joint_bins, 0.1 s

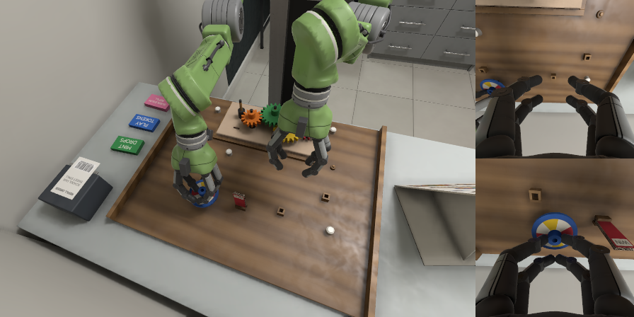R joints -11 12 49 42 29 -100 -55, 665 -94 81, 34 3 -94, -10 99 0, 17, tips 18 -16 146, 18 16 146, -18 8 144, -18 -7 143. L joints -13 -7 63 65 125 136 50, 557 103 154, 26 0 -97, 0 100 0, 40, tips 19 28 147, 18 -28 147, -18 -28 146, -18 28 147. Torso joints 712. Base. Camera 838 122 596, -48 -26 -84, -35 93 -9

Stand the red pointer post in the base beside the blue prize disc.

125 105 147 142 131 115 144 3 128 129 127 128 128 128 128 127 128 128 130 128 123 152 111 113 134 120 139 81 128 128 128 128 128 128 128 128 128 128 128 128 128 128 128 128
